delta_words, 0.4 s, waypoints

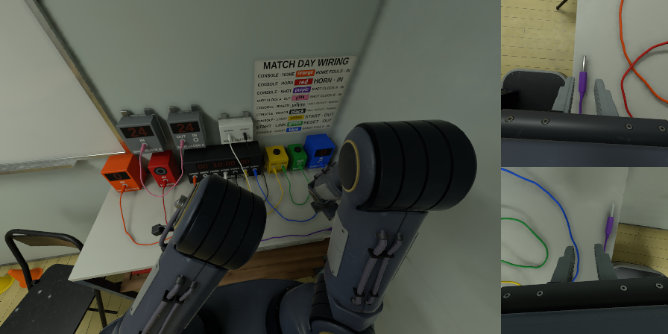R 284 603 353, 35 91 23, 40 8 -92, 27. L -250 661 233, -41 91 -7, -16 0 99, 27. Base. Camera 725, 0 72 69, 100 0 0

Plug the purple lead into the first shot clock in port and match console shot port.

R right 56 down 43 near 21 tipnear 3 cw 11 tipright 1 L up 1 away 1 tipaway 0 B500500500
